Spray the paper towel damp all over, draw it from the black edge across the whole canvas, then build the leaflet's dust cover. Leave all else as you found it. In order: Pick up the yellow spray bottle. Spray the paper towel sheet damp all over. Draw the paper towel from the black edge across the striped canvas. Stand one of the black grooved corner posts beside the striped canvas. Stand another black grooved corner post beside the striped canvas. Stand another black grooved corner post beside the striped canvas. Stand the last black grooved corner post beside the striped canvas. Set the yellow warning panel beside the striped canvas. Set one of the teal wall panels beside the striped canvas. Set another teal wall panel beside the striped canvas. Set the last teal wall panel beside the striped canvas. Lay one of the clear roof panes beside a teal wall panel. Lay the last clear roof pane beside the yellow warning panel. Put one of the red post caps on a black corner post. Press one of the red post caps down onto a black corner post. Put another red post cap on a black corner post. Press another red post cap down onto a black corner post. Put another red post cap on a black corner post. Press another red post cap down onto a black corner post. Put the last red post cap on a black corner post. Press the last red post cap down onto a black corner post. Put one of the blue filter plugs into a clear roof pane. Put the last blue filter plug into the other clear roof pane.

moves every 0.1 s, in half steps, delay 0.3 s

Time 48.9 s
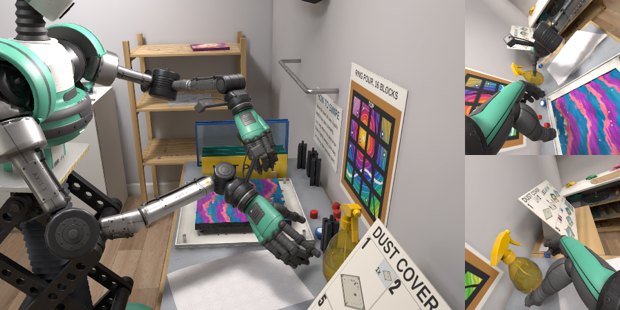C523 R538619420585552503504500400094t515484621i518608623m504577618r488584620l473596605e422604406 L513604484525597505475501597074t515498624i521409626m504409625r487408622l472407608e443570568

Rm501499494l500500483
Rr500501497l500501494
Rm500500499r500500498
Lt500501500i499498500m500506499r500502499
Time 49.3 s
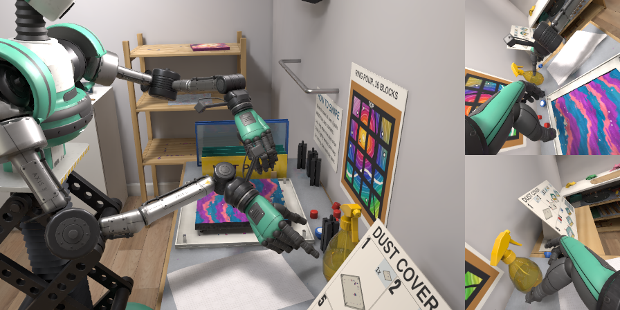C523 R538619420585552503504500400072t515488623i515606623m506543576r490540569l479539564e422604406 L513604484525597505475501597074t515498624i521409626m504409625r487408622l472407608e443570568

Rl500500499 Lt500506500i498493500m500526491r500518496l501507502
Lt500511500i496488499m501540473r501542480l504534499
Lt500512499i495489498m502537457r503547456l507552478
Li498493498m499520464r503530452l505542455
Lm501508478r502510466l502518457
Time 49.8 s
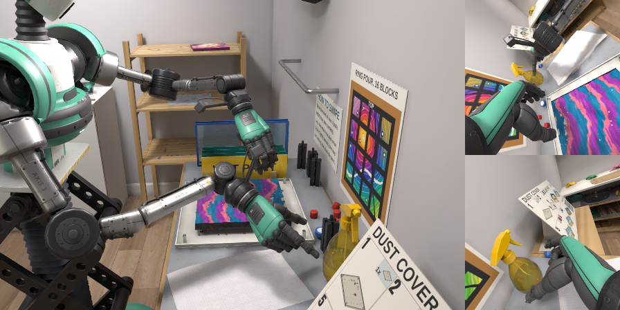C523 R538619420585552503504500400072t515488623i515606624m506543574r490540566l478539560e422604406 L513604484525597505475501597073t515500624i520406626m504418623r487413621l473409609e443570568

Li499499500m501502491l499500475
Lt500501500r500500496l500499493
Li499500500l501500498
R500498500 L500498500l501500498
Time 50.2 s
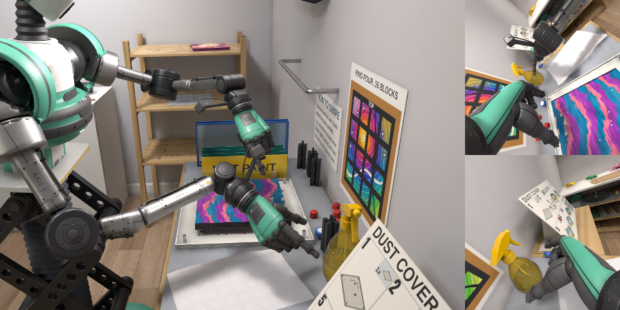C523 R538619420585552503504500400072t515488623i515606624m506543575r490540566l478539560e422604406 L513604484525597505475501597071t515511623i517395624m505455579r490460570l479463570e443570568

hold
Re503512496 L500496500e504508501
R500498500e505522495 Ll500500499e508516503
R500498500e507530495 Ll500500499e511522504
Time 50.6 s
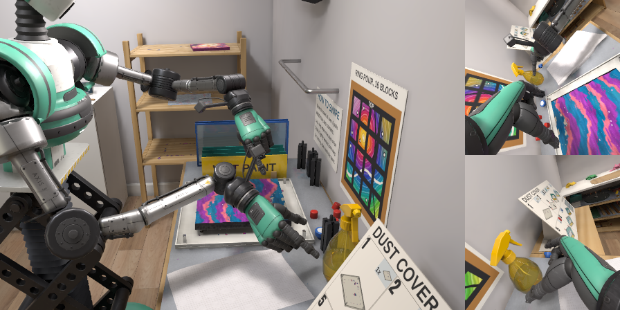C523 R538619420585552503504500400072t515488623i515606624m506543575r490540566l478539560e422604406 L513604484525597505475501597072t515512623i516394624m506456575r490460566l479461561e443570568

Re509532496 Le513522505
Re511536496 L500496498e515524505
R500498500500500498500e513540494 Le518528503
R500496500e515542495 Le518530503
